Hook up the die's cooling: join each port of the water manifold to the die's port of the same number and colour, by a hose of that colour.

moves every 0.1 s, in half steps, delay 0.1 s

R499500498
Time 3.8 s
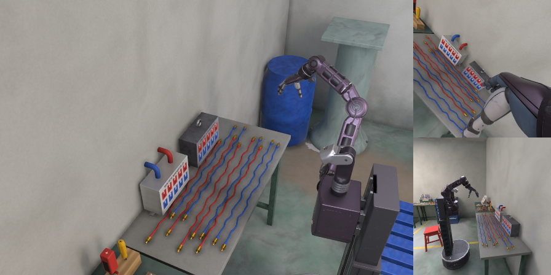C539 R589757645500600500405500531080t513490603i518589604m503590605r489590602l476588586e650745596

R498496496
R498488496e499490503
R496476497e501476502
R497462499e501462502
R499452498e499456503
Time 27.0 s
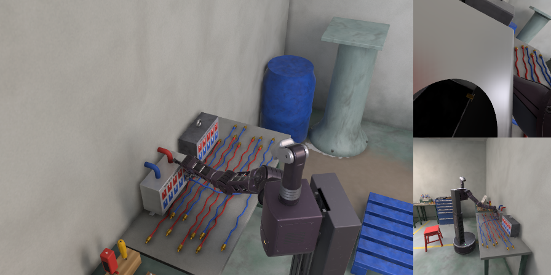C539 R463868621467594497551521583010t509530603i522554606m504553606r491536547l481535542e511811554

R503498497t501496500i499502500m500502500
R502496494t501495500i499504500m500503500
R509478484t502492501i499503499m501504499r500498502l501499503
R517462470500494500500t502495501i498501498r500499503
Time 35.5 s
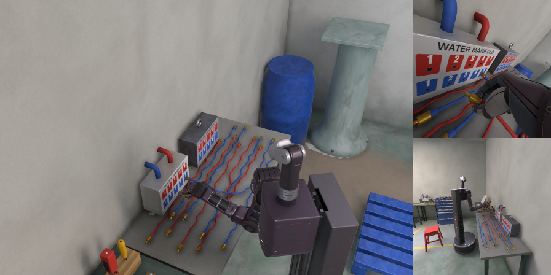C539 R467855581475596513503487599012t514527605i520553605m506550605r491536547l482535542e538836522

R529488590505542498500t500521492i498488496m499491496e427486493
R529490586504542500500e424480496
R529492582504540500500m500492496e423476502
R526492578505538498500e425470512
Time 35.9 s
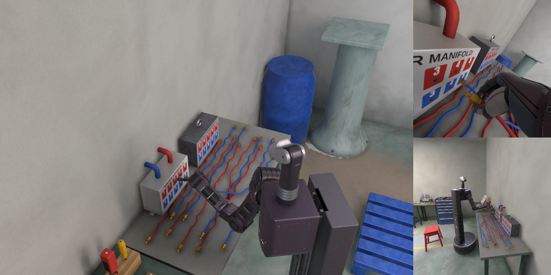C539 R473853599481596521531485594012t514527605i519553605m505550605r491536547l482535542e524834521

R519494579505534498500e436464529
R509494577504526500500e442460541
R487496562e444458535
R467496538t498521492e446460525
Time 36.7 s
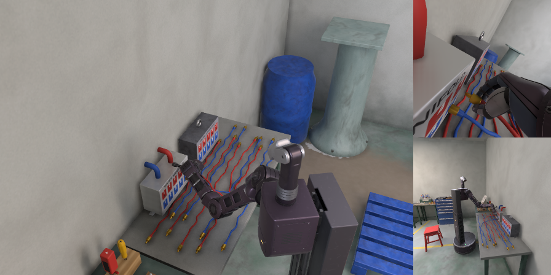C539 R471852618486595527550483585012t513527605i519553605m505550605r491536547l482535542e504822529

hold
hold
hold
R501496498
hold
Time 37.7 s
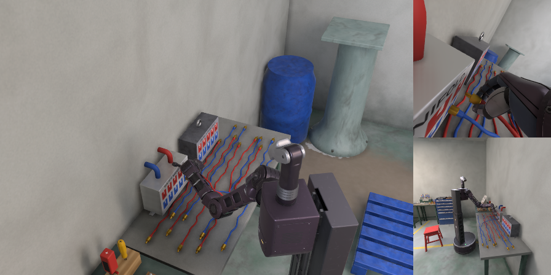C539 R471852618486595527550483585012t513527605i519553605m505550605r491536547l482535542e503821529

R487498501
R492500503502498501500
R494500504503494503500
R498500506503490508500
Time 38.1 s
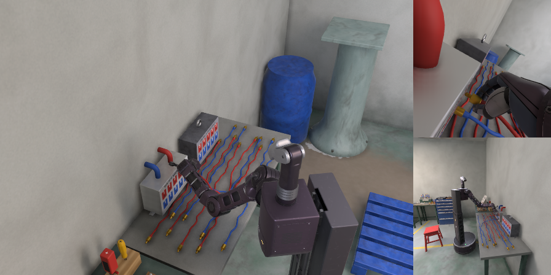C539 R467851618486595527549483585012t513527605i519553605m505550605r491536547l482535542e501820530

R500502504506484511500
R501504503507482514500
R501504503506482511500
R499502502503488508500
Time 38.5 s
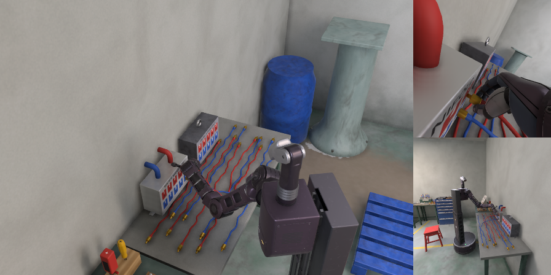C539 R467852620478593529543482589012t513527605i519553605m505550605r491536547l482535542e505822529

hold
hold
hold
R490500498501502498500t502532484i498482493m499486493r500500501l500500501
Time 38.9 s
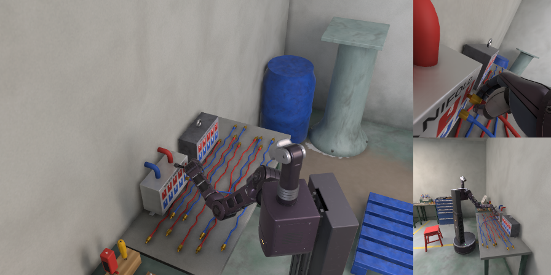C539 R467852620473592529539483591012t512527605i519553605m505550605r491536547l482535542e507824529

R483500499t506545469i496474487m498478487
R477500499t507546466i496473486m498477486
R475500498498500499500t507546466i495472485
R471500497m498476485r500500499
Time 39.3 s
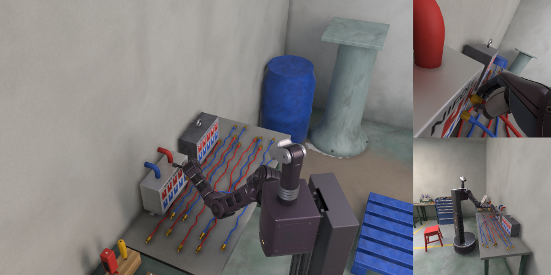C539 R465852620474592530540482590010t512529604i520553605m505550605r491536548l481535543e505823529

R467502497
R462504497t510546464i496473487
R465504496
R465504496
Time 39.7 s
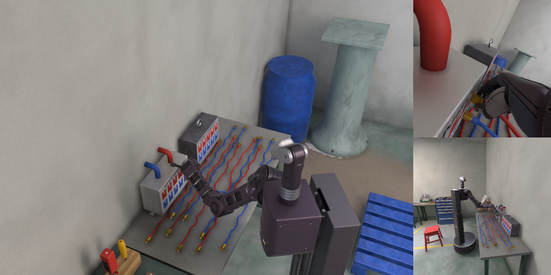C539 R464852621475592529541482590010t511530604i519554605m504551605r491536547l481535543e504821531

hold
hold
hold
hold
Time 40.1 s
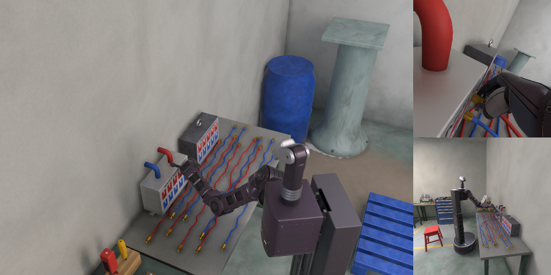C539 R463852621476592530541482589010t511530603i519555606m504552605r491536547l481535543e503820531

hold
R484500497t505529485i499483494m500485493
R501498498t500503500i500498500m500498500
R503498497t500498500i500502500m501501500
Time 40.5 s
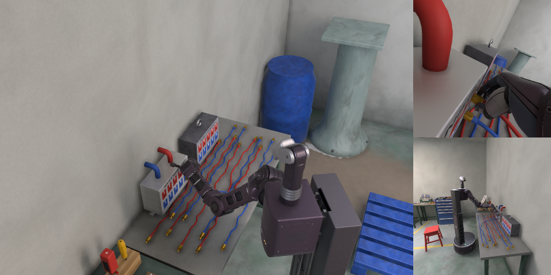C539 R463852621475592529541482590011t510530604i519555606m503552605r491536547l481535543e503820531

R502496494500498500500t501497500i499503500m501503500
R506482481500498500500t501491499i499506499m501506499r500500501l500500501
R510468467500494500500t501491500i500505499m501506499r500499504l501499503
R511466459498480499500t501494500i501502499m501505499r501497504l501498504
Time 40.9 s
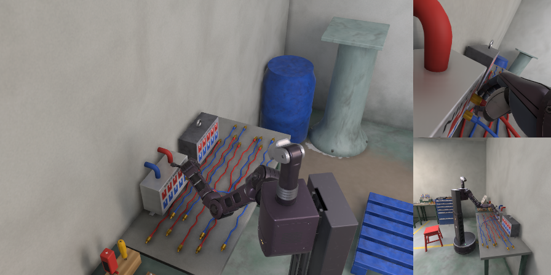C539 R464850619474592529539483590023t511524604i518561606m504558605r491536548l481535544e504822529

R509478458499468497500t501498501i501497500m501501500r500499505
R507490457497460497500t501500501m501498500
R506498455497458497500r500501503l500500501
R504500450497458497500r500500502l500500501
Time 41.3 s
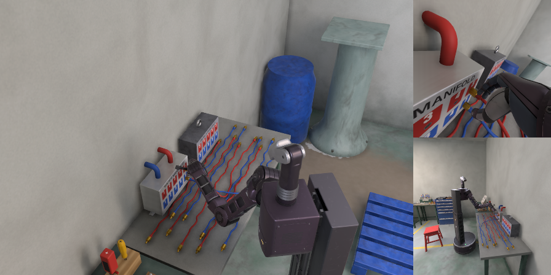C539 R466846611470593522519483597027t512520604i519559605m505560605r491534553l482533547e510827523

R503506447497458497500l500500501
R500510444497458497500l500500501
R501514442496458498500r500499501l501500501
R501518442496458498500
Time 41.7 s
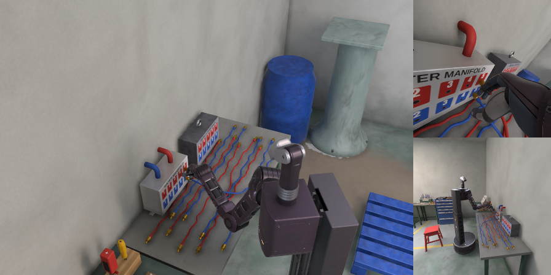C539 R466848600468594511490485598026t512520605i519559605m505559605r492534555l482533549e519832520

R499520441497458497500l501500501
R497524440497458497500
R496526442497458497500e565510515
R497528445496458498500e579506533
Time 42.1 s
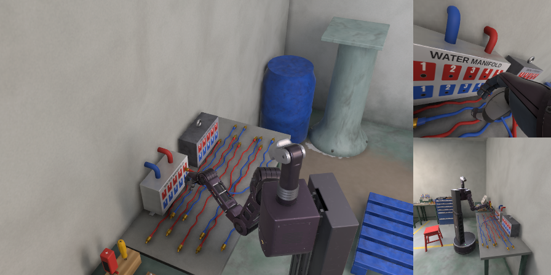C539 R466852588468595500463487592026t512520605i519559605m505559605r492533556l482533550e529835518

R498528449496458498500e585498551
R495532450496458498500e582490558
R494534452497458497500e565486556
R495534456497458497500
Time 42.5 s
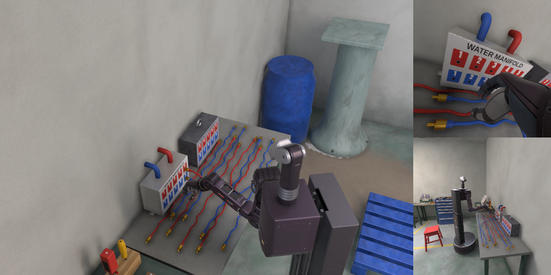C539 R465858578471595490438490578026t512520605i519559605m505559605r492533556l482533550e545835526

R494532463496458498500
R492532468496458498500
R492532473497460497500
R493530480497468497500
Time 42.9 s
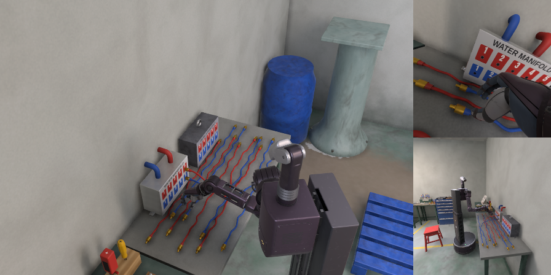C539 R464865571477595481418492557026t512520605i519559605m505559605r492533556l482533550e552833534

R497524488498478499500
R499514493498488499500
hold
R499500497
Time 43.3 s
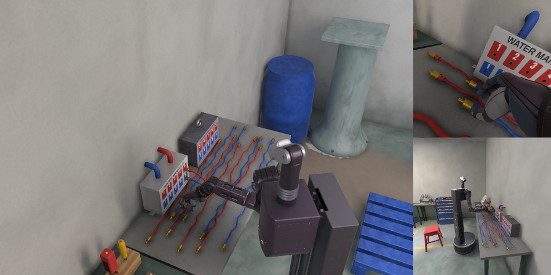C539 R463869569482595477411494546026t512520605i519559605m505559605r492533556l482533550e552831539

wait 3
R498512495499498502500
R498524490497496503500
R496532490
R494530489
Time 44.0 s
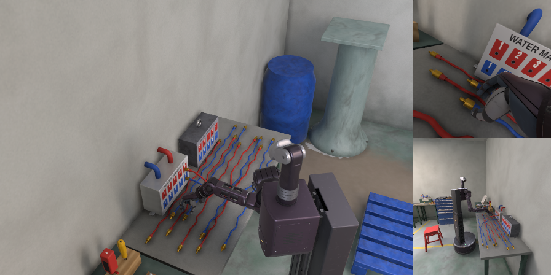C539 R463871568481595475411494545026t512520605i519559605m505559605r492533556l482533550e552831539

R495526491
R497518492
R497510497
hold
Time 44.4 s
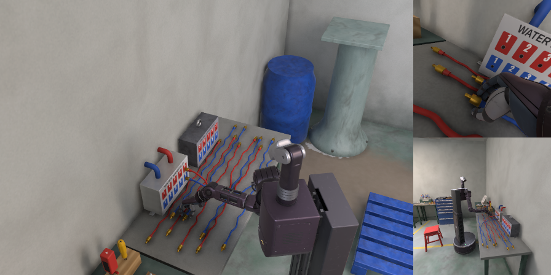C539 R462877566481595474411494544026t512520605i519559605m505559605r492533556l482533550e551831537

hold
R499500497
hold
Rt500506500i500495500m500496500
R498500499
R496500500t500506500i500495500m500496500
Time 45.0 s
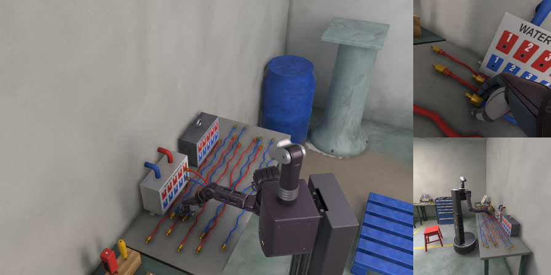C539 R462877566481595474411494544022t513522605i520556605m505557605r492533556l482533550e550831537

Rt500506500i500495500m500496501
Rt500501500i500495500m500496501
Ri500500499m500495500
Rt500500499i500500499m500494499
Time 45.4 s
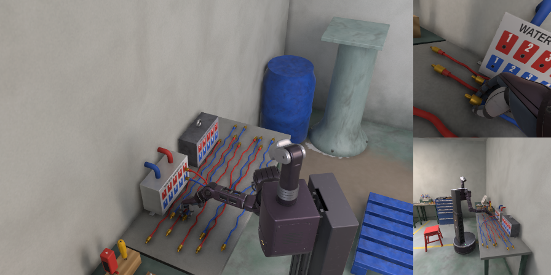C539 R461877567481595475411494544016t513525605i520553606m505553606r492533556l482533550e550831538

Rm500493499
Rt500508498i500497499m500497498
Rt501516496i499493499m499495497r500500498l500500499
Rt502523492i499490497m499492495l500500498
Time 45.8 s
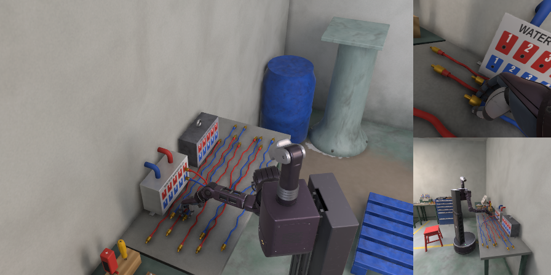C539 R461877567481595475411494544015t513524605i520553605m506550606r492533556l482533550e550831538

Rt501516495i499492498m499492497r500500497
Rl501500498
R501496498t502516495r500500498l501500498
R500480496500502500500t502518494i498490497m500491496r500500498
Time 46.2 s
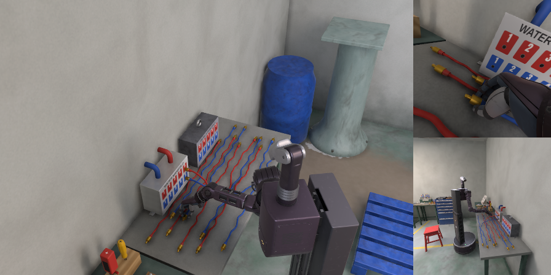C539 R461877566481595475411494544012t513526604i520552605m505551605r492533553l483533547e550831538

R499462491498508499500t502519493r500500498l500500498
R497456492496520498500t502515495i499492497m500493496r500500498
R498462495494532498500r500500498l500500498
R496470500494540498500t502516495m500492497r500501498
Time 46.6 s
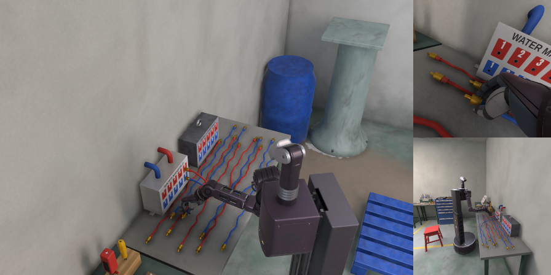C539 R461871566479595475415495552012t512526605i520552605m505551605r492533550l482533545e551832536

R496476505493540497500t502518494i498491497m500491496l500501499
R496480509493540497500t503520493i498490497m499490496r500501499l500501499
R498486514493540497500t503521492i498489496m499489495r500501499e476508475
R501488518494540498500l500501499e482504486
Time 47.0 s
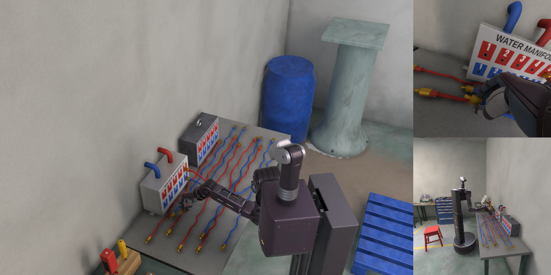C539 R461866567474594476432500573012t512526604i520552605m505551606r492534548l482534543e547835529

R501492522494540498500e482502492
R504496526493540497500e484500497
R506498531493540497500r499501499e483498504
R509498536494540498500e481498505
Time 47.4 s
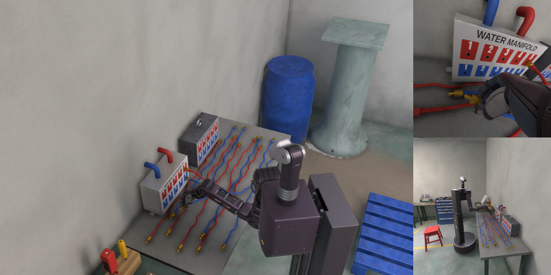C539 R461865572470593479454505589012t512526604i520552605m506551605r492535548l482535543e543836526

R512502540495540496500t503515496i498493498m499493497
R515504541493540497500
R517504542493540497500t502515495r500501500
R518504545494538498500i499492497
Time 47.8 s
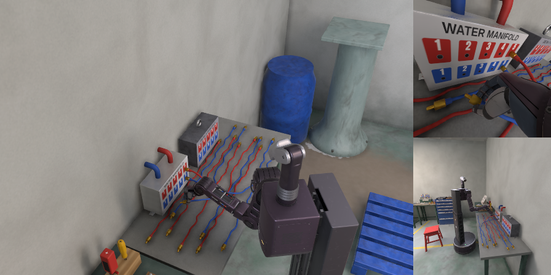C539 R463865580466593483480510597013t514526605i520552605m505550605r491536547l482535543e539835526

R519506547495538496500
R520506550495540496500
R521504548493540497500e459490504
R520504545493540497500
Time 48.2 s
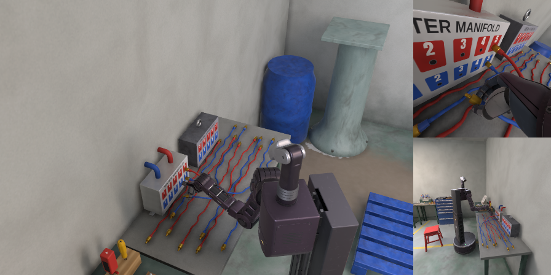C539 R467867590465593489506515599012t514526605i520552605m505550605r491536547l482535543e533834527

R519504543494540498500
R516504539495540496500
R512502538494540498500e451482512
R502500536494536498500t501517494i499492498m500492496e438476508
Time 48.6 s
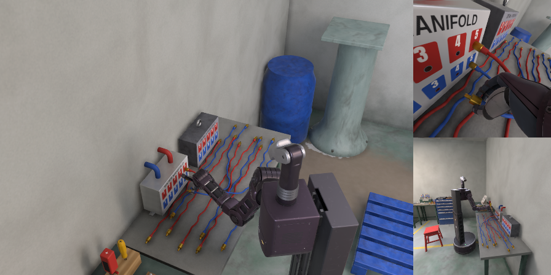C539 R470868599464593494533519593012t513526605i520552605m505550605r491536547l482535543e525832528

R490500535494532498500t501516495i499493498m500493497e431470510
R472500530497520497500t501518494i499492498m499492496e432464517
R461498525t502520493i498490497m499490496e440462518
R470498515t502522492m499489495e461474514
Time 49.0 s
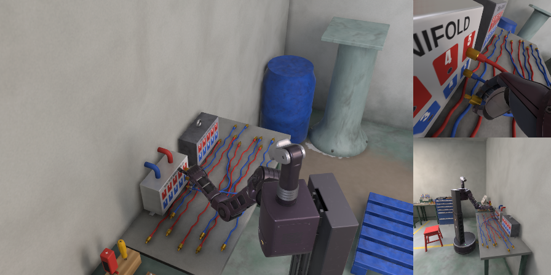C539 R467868606464593497550521584012t512526605i520552605m505551606r491536547l482535543e513827530

Rt502519493i498491497m499490496
Rt502516495i499492498m499492497
hold
Rm500492496
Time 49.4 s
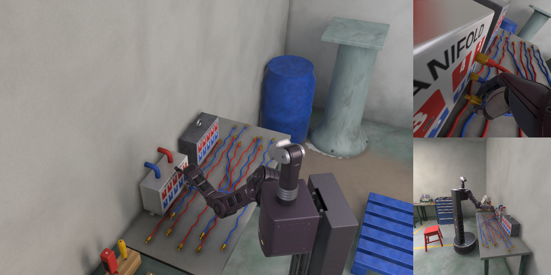C539 R465868607465593498550521584012t512527605i520552606m505551606r491536547l482535543e508824532

Rt502517495m500491496
R496498500
R488498503499500502500
R484496506
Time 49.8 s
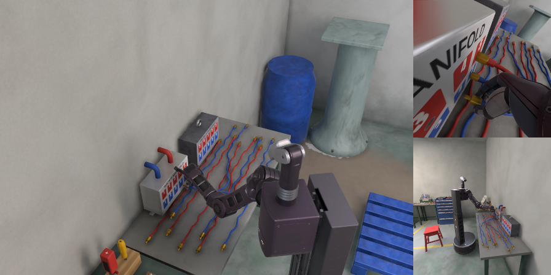C539 R464868607465594497549521584012t512526605i520552606m505551606r491536547l482535543e508823532

R484498506
R488498503502502501500
R488498502503504503500
hold
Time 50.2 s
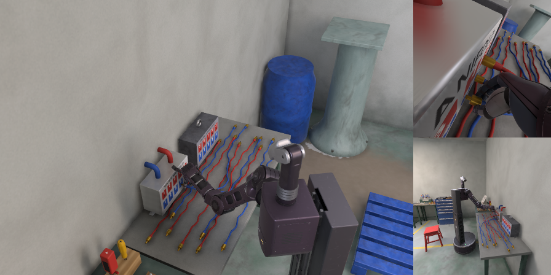C539 R461868609464593498550521584012t511526605i520552606m505551606r491536547l482535543e506821534

R494500498501502503500t503518494i498491497m500490496
R496500498t504520493i498490497m500489495
Rt504522492i498489496m499488494
R496498498t504523491m499487494
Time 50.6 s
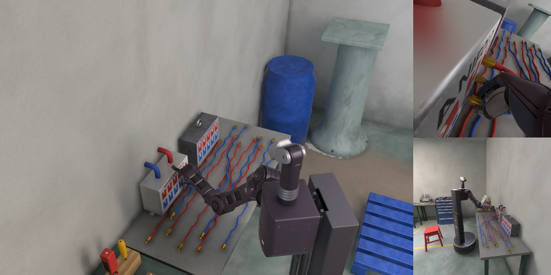C539 R461868609463593499551521583012t511527605i520552606m506551606r491536547l482535543e506821534

R494498498500500500500t506529487i498485494m499484492
R488496497497504497500t509543473i496478489m499477486l500500501
R481494499497506492500t511548464i495473486m499473482
R475494498496504494500i494473485
R473496497m498472481
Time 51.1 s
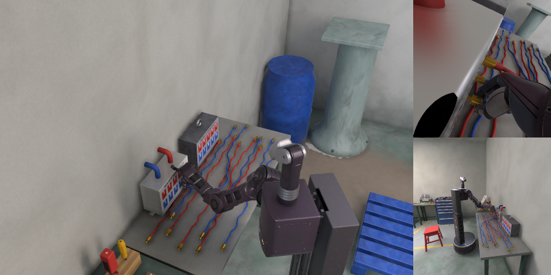C539 R460868609465594499553521582010t510528604i521551606m505551606r491536547l481535543e504819535

R472496495l500500499
R469496496
R464496498
R462496497
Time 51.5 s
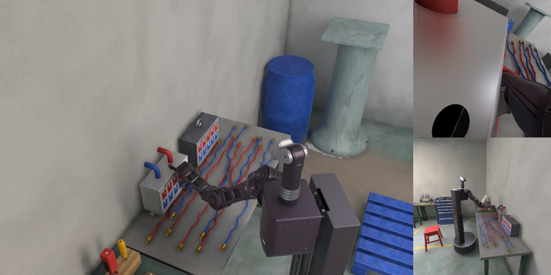C539 R458868609467594498555521581010t511530604i520553606m505552606r491536547l481535543e501816537

hold
R469494496
hold
hold
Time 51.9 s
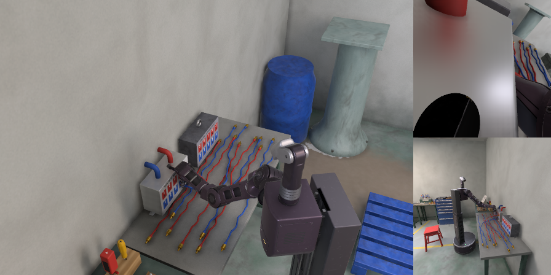C539 R457868609468595498556521580010t509532603i520555606m504554607r491536547l481535543e500815538

R488496497t508534479i496477491m500477488
R501498498t502511496i499493498m500492497
R503500499t500498500i501501500m500501500
R502496494t500496500i502502500m501503500
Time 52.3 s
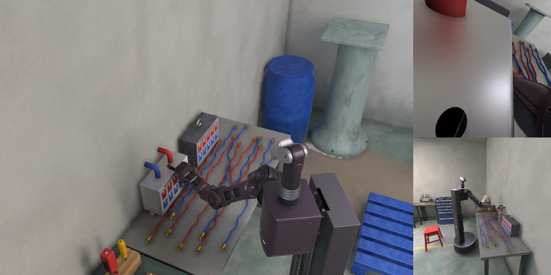C539 R457868609467594498555521581011t509532603i518556606m503555607r491536547l481535543e501816537

R504478486t501493500i501503499m501504499e497506481
R508462477502494501500t502486501i500509499m501509498r500500503l500500501e498512469
R507458468504482502500t503488501i500508498m501507497r500498505l501498505e508522462
R505468463506470501500i500503499m501504498r500497504l501499503
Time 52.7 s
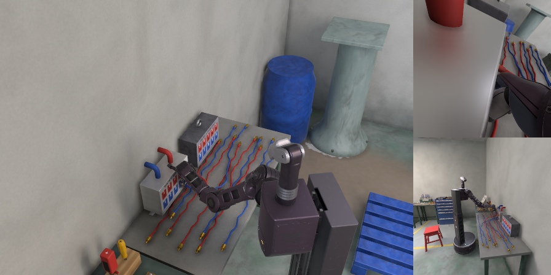C539 R458864608466594498553521582026t510524603i520562606m504563607r491536548l481535543e501818533

R501478461506462502500i500497500m501498500r500499504l501499504
R498484458507460503500r500499504l500499503
R496488453507460503500m500497500r500500502l500499503
R492488447507460503500m500498500r500500502
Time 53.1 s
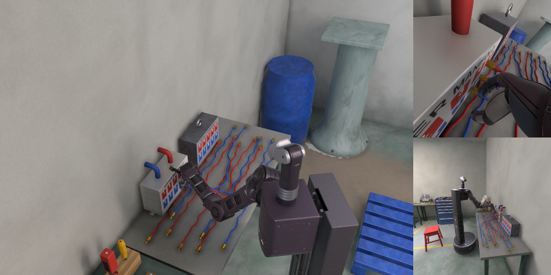C539 R458859600466594494533518593035t512516604i520564605m505564605r491534554l482533548e506824526

R489490443506460502500
R490494441506462502500
R489496439507462503500l501500501
R487498438507462503500
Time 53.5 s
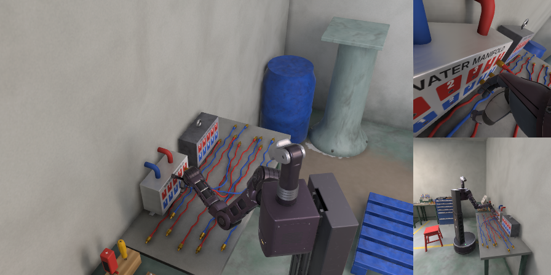C539 R456858590467594489507514599034t512516604i520563605m505562605r491534556l482533549e512829520

R485500437507460503500
R485502437506460502500
R486504435506460502500
R484506435506460502500
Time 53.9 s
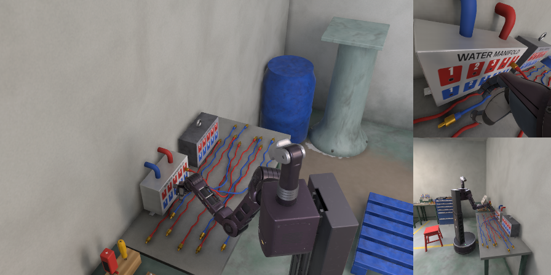C539 R454858578468594485481509598034t512516604i520563605m505562605r491534556l482533550e518833514

R483508437507462503500
R484510439507462503500e540512504
R485510442507462503500e548510520
R485512444506460502500e551508534
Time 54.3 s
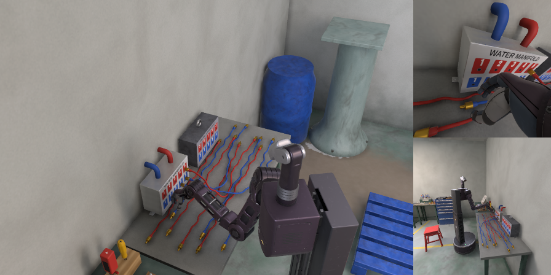C539 R451859565471594482456504590034t512516604i520563605m505562605r491534556l482533550e525835512

R486514446506460502500e546504541
R486516451506460502500e541500546
R486518455507460503500e537496550
R487520460507462503500e531492554
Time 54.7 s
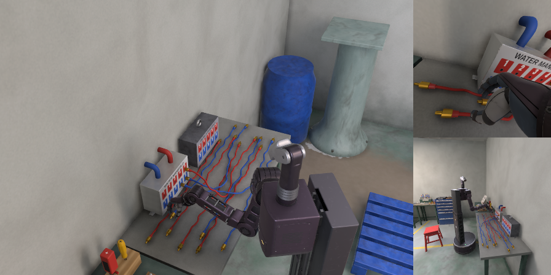C539 R448862555476595479433500575034t512516604i520563605m505562605r491534556l482533550e534836519

R491522466506462502500
R492520473506462502500
R493520480504468502500
R493518486504478502500
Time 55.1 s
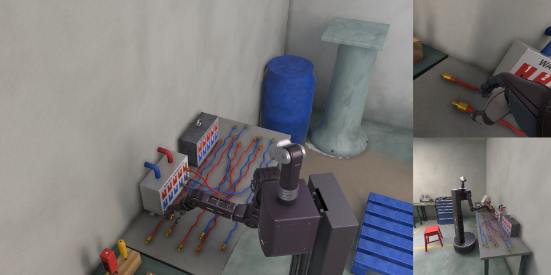C539 R446866548480595477416495555034t512516604i520563605m505562605r491534556l482533550e539835528

R497512492
hold
R501500498
hold
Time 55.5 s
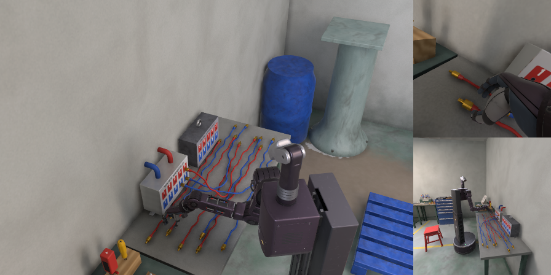C539 R445869546482596477411494546034t512516604i520563605m505562605r491534556l482533550e539834530

hold
R497512497499498502500
R494524493497496501500
R493532491
R493530491
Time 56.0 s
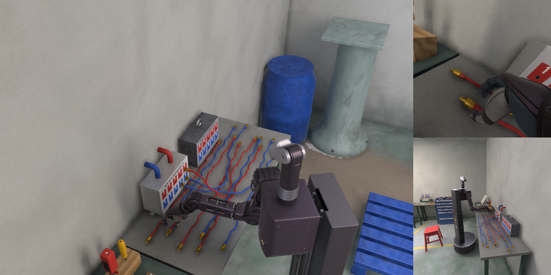C539 R444872546481595476411494545034t512516604i520563605m505562605r491534556l482533550e539834530

R496526490499500502500
R497518492
hold
R499502497
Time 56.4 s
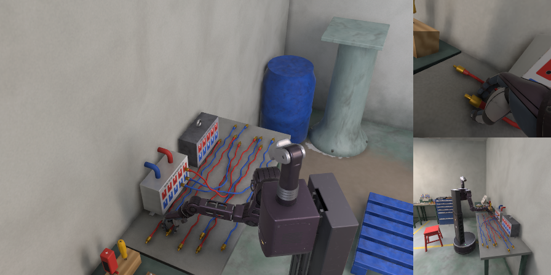C539 R443877545481595475411494545034t512516604i520563605m505562605r491534556l482533550e538834529

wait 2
R501502498t501504501i500495500m500495500
hold
R501502498t500504500i500495500m500495500
Rt500506500i500495500m500495500
